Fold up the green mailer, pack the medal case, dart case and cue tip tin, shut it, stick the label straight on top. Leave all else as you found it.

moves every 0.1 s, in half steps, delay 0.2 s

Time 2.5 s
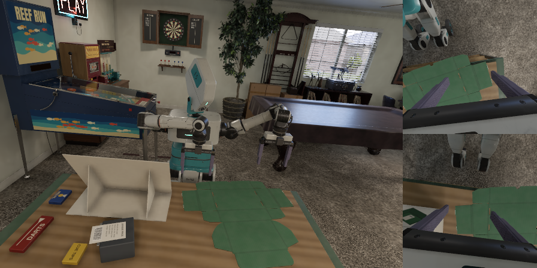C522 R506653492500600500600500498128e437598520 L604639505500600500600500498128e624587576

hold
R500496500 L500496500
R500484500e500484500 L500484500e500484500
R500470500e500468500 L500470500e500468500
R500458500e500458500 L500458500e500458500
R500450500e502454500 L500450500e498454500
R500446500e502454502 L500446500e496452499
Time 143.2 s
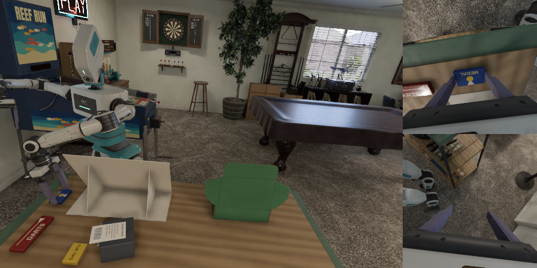C522 R221643556517592466418495443105e226593649 L354677460528596500501500600089e403589482

R390512554498538498500 L496440514
R390512552496538497500 L492422527e507456509
R390510554494538497500 L486418547
R390510554495538495500 L481422564
R390512552495538495500 L480428574
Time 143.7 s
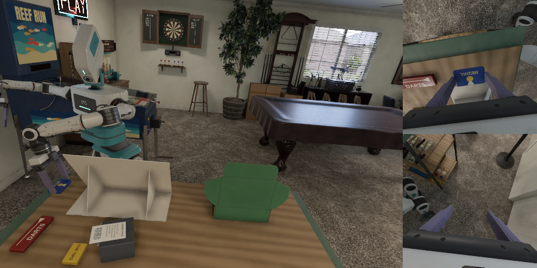C522 R188647572506590457402497479105e230602658 L352660466527596499502500600089e405580484

R399510547494536497500 L478432578
R437506530496522499500 L478432578
R477500509 L480436574
R496498499 L488462545
L496488516
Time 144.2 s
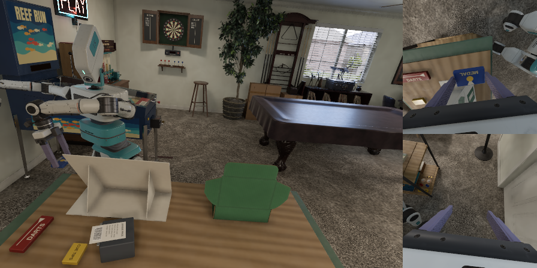C522 R168649582499588453400500503105e229601657 L347642484527596499502501600089e404572486

hold
hold
hold
B500500503
B500500509
B501500516
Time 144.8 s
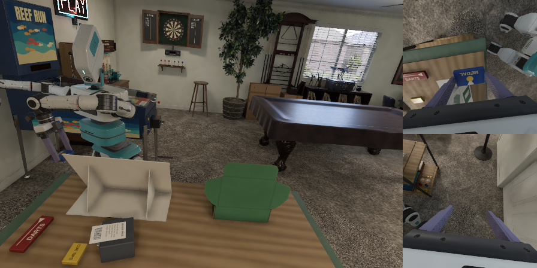C522 R168649582498588453400500503105e229601657 L346639488528596500502500600089e402569487

B501500522
R500500498 B502500529
R500500498 L500500500500498500500 B502500535
B502500541
R500500498 L502500498 B502500546
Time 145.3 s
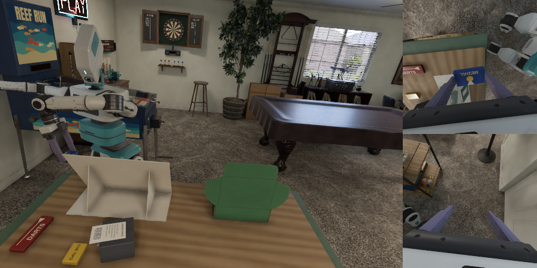C522 R170649568501588453400500496105e226601648 L353639487528596502495500600089e410569490

B503500551
B503500557
L500500500 B503500562
B503500566
B504501569
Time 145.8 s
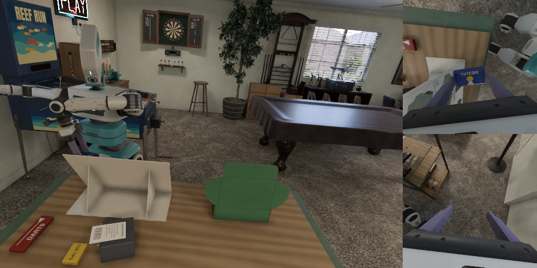C522 R178649533510588454402500478105e218600621 L374640487527596507475500597089e429569501

R500500498 B504501572
B504500576
B504500579
B504500581
B504500582
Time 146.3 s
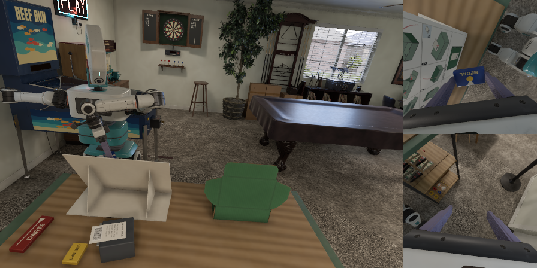C522 R202649485522588459412500453105e217600582 L402640495524596514450500587089e452569522

B505500583
B505501583
R502500500 B505501583
B504500583
B504500582
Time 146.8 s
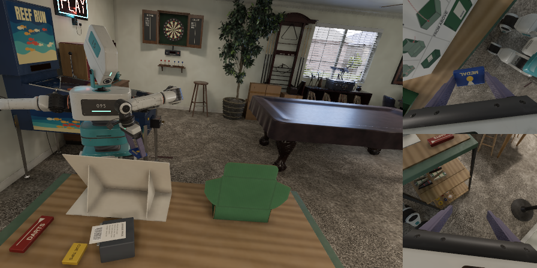C522 R244649441534588468431500427105e229600537 L432640512518596520426500567089e471569554

R498500500 B504500581
B504500579
B504500576
B504501572
B504501569
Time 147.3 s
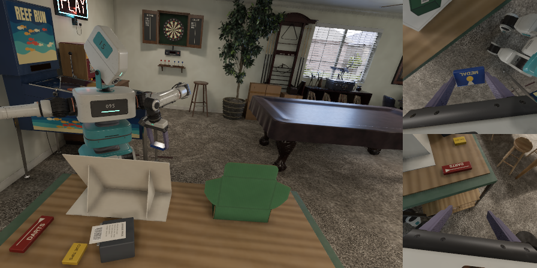C522 R298649412542588480457500410105e253600498 L455640538511596525409500541089e478569589

B503500566
B503500561
R496500499 B503500556
B503500551
B502500546
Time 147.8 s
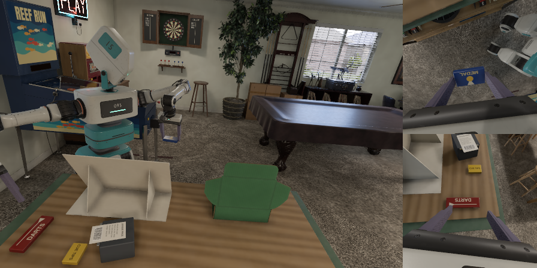C522 R352649402546588492484500401105e287600470 L467639566504596527401500514089e475569624

B502500541
B502500535
R498500500 B502500528
B501500522
B501500516
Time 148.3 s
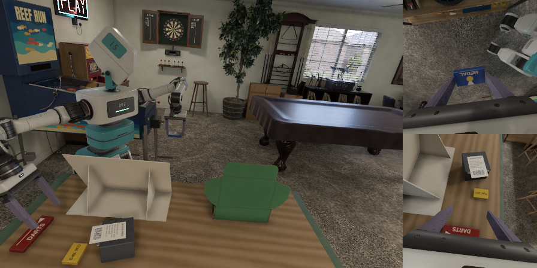C522 R381649402547588499499500400105e304600462 L470640582500596527400500499089e470569639

R498498500 L498498498 B501500509
hold
L500500498
hold
hold
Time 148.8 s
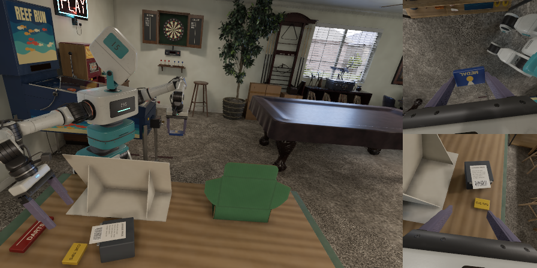C522 R391649403547588501504500400105e311601459 L471639587498596528400500494089e468569644

hold
R519532476500502500500
R539562451500506500500
R546574442500508500500
R544572445500506500500
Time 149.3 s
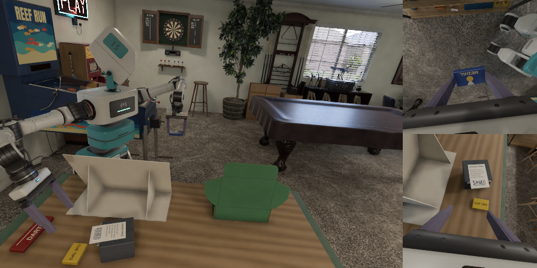C522 R393653400547588501503500400105e313599458 L471639587498596527400500494089e468569643

R536566460500504500500
R529560476498504500500
R524554487
R519548494
R510530497
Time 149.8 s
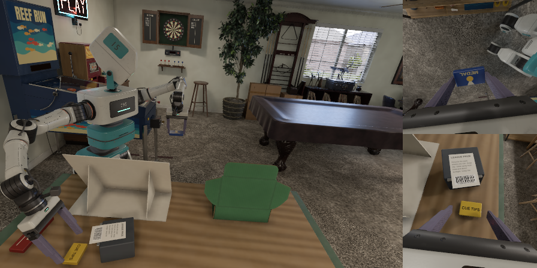C522 R403671389547588500498500400105e333595453 L471640587498596528400500494089e468569643

hold
hold
hold
hold
hold
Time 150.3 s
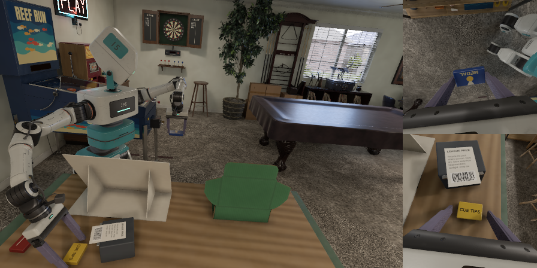C522 R405676389547588499498500400105e337597452 L471640587498596528400500494089e468569643

R500500500500500500460
R500500500500500500460
R500500500500500500460
hold
R500500500500500500460
R500500500500500500460
R500500500500500500490
R500500500500500500490
R500490500500500500490
R498474502
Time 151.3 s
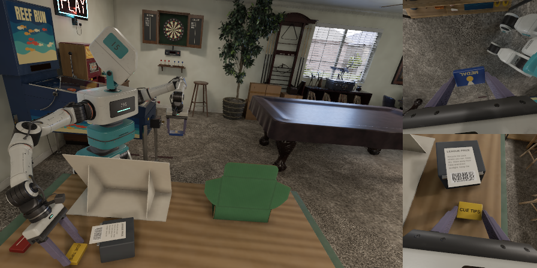C522 R405676389547588499498500400074e337597452 L471640587498596528400500494089e468569643

R493448505
R490424513500504500500
R493408521500510500500
R498402528502516500500
R504402533502520500500
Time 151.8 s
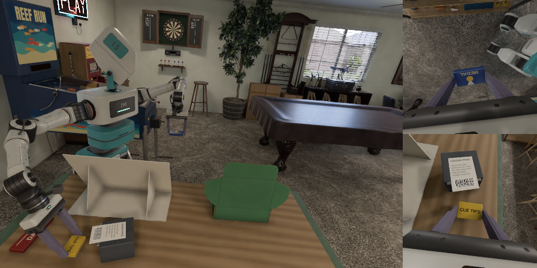C522 R404666390547588498497499400074e331594453 L471640587498596528400500494089e468569643

R507404535502524500500
R511406538502526500500
R515408542502528500500
R518410547500528500500
R517412551500528500500
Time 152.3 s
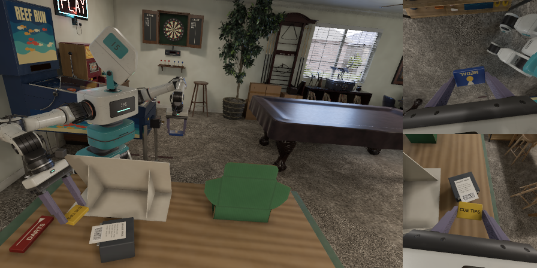C522 R405639399546588489476500403074e319594456 L471640587498596528400500494089e468569643

R519414555502528500500
R521416557502528500500
R522420559502528500500e524456499
R524424564500530500500
R527432570500534500500
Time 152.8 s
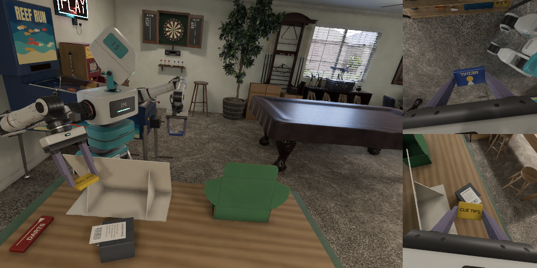C522 R411612415540588475448500414074e322586456 L471640587498596528400500494089e468569643

R530448577502536500500
R533460583502538500500
R534472589502538500500
R536482594500538500500e556436518
R536492594500540500500
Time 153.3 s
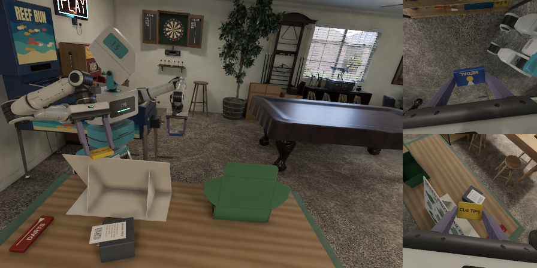C522 R418598433531588465425500433074e331575457 L471640587498596528400500494089e468569643

R536502592502538498500
R538514590502536498500
R540524590502536500500e578450537
R542532590502534500500e576444550
R541536586500532498500e575454554
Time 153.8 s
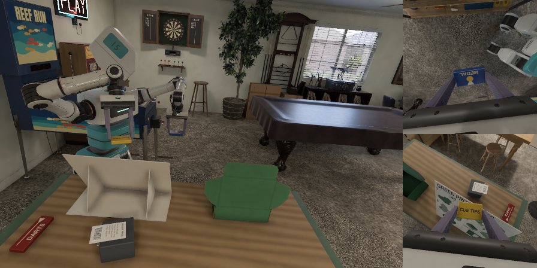C522 R429597461515588455405500468074e354556465 L471640587498596528400500494089e468569643

R539536586500532498500e582470553
R529530566502524500500e567484541
R516514530502512500500
hold
hold
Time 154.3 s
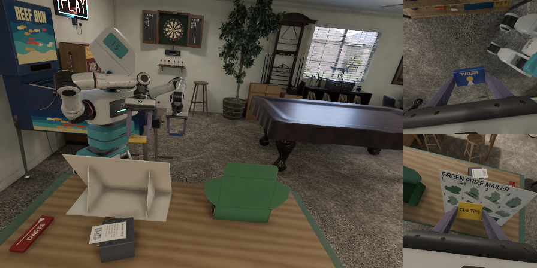C522 R439606482502588453400499494074e372548477 L471640587498596528400500494089e468569643

hold
hold
hold
R500498500
hold
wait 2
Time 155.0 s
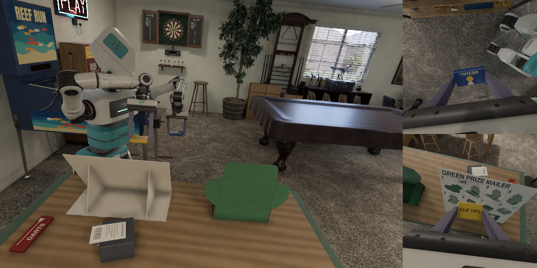C522 R439606482502588453400500495074e371549477 L471640587498596528400500494089e468569643

B496500505
B485500519
R497498504 B471499537
R497496508 B460498551
R497496506498498498500 L495498505 B456498556
L500498502 B458498553
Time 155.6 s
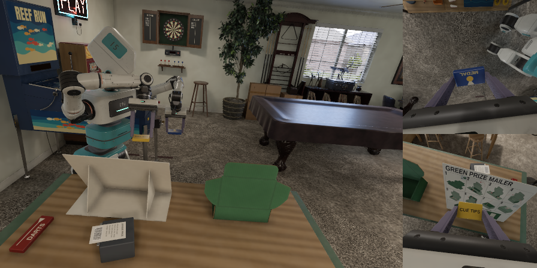C522 R440606489504589454401499489074e372549481 L466640596496596528401499488089e459569652

B467498543
B481499526
L503502496 B497500511
R505504495 L505502495 B512500512
B526501525
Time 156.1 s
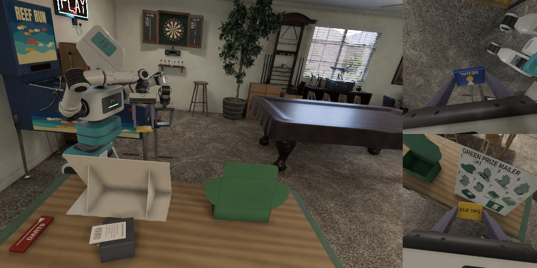C522 R436605512514588455404500471074e372548492 L444639622492596526404500471089e429569676

L502502502 B538501540
R505500505 B548502553
B555503562
B559504567
L500500502 B561504568
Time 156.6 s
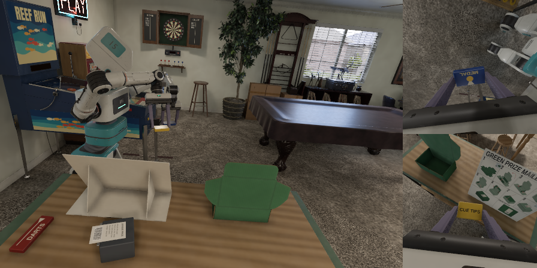C522 R462606521519588457408500460074e400549494 L456639631489596525408500460089e434569683

R500500502 B559504566
B554503561
B546503552
L498498500 B536502541
R496498497 B524501527
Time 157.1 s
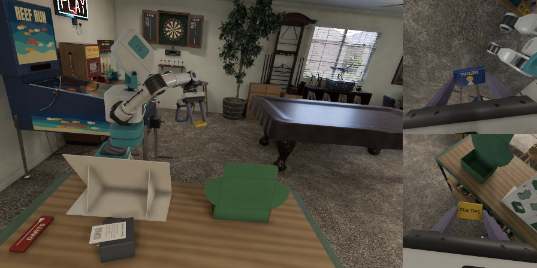C522 R509606552529588463421500439074e456549510 L476640657483596522421500438089e442569702

L498498498 B510500512
R497498494 L499496496 B503500498
R495496495 B503500485
B508500474
L504502499 B514499463
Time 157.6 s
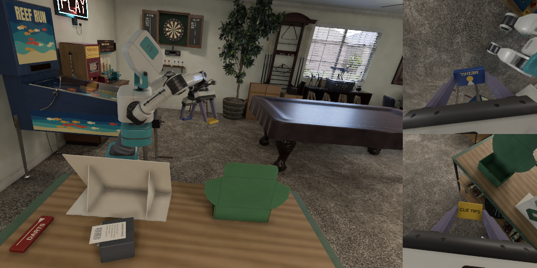C522 R523606564532588465426500433074e473549518 L482639667481596520426500432089e446569709

R502502498500502502500 B518499453
B521499444
B523499436
B524498430
R500500498 B525498426
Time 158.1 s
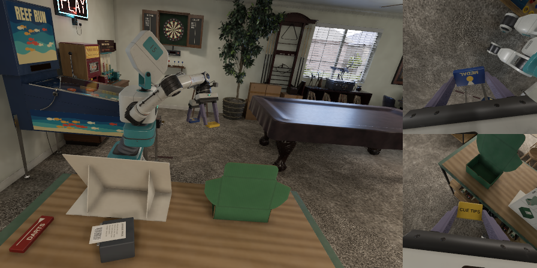C522 R524606546525588461416500445074e468549509 L499639654484596523417500444089e468569701

L500500498 B527498424
B527498424
R500500500 B526498425
B525499428
B523499434
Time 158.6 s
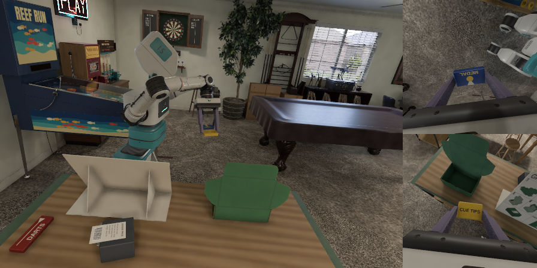C522 R519606513514588455404500470074e454549492 L525640623491596526405500470089e508569677

B520499441
B518499448
B515499458
B511499469
R502500502 L500498502 B507500480
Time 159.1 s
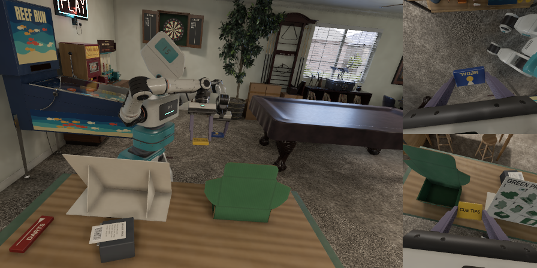C522 R507606487502588453400500495074e439549482 L539640592498596528400500493089e536569648

L499498504 B503500491
R501498504
L500500502
hold
hold
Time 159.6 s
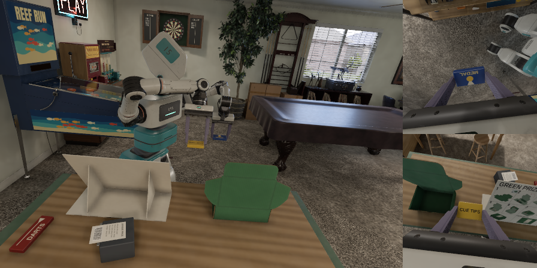C522 R502606480499588453400500501074e435549480 L542639583500596528400500500089e542569640

R529530482
R558558461
R569572455
R569570455
R566568456
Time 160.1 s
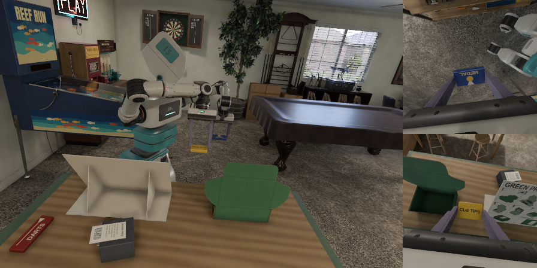C522 R508612476498588453400499502074e440552479 L541639583500596528400500500089e542569640

R569568455
R569570455498498498500
R569570455
R569568453
R567566450
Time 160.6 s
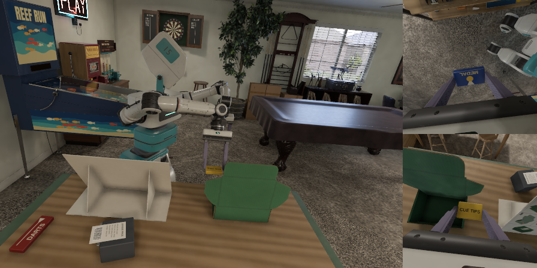C522 R529633463498588453400499501074e458567481 L542640583500596528400500500089e542569640

R566566446
R561560448
R539536467
hold
R502498498
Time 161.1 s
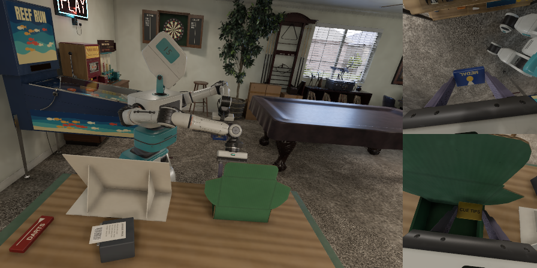C522 R544649450498589454400499501074e471582488 L542640583500596528400500500089e542569640

R500498500500498498500
hold
hold
R500534500
R500570500
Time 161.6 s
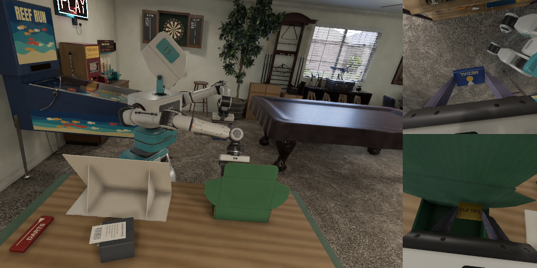C522 R546651449500588453400500500074e472583488 L542640583500596528400500500089e543569640

R500580498
R502568500
R500558500
R498548500
R500540500
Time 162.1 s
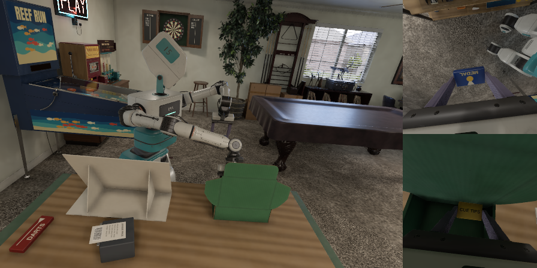C522 R546666449500588453400500500074e473591488 L542640583500596528400500500089e543569640

R500532500
R500518500
hold
hold
hold
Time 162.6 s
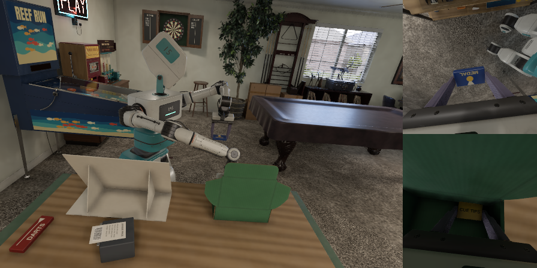C522 R546675448500588453400500500074e474596489 L542640583500596528400500500089e543569640

R500502500500500500510
hold
hold
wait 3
R500494500
R500470500
